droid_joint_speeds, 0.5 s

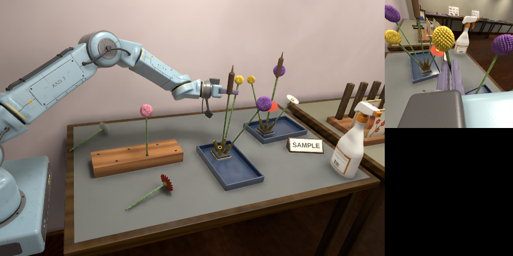R joints -35 61 -21 69 -125 54 109, 828 201 225, 94 -35 -1, -33 -88 35, 5. Torso joints 511. Base. Camera 330 -659 628, 32 80 -50, 94 -33 7

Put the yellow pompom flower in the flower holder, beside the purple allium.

[-0.01, 0.03, -0.02, 0.09, -0.10, 0.05, 0.14, 0.91, 0.000, 0.000, 0.000, 0.000]
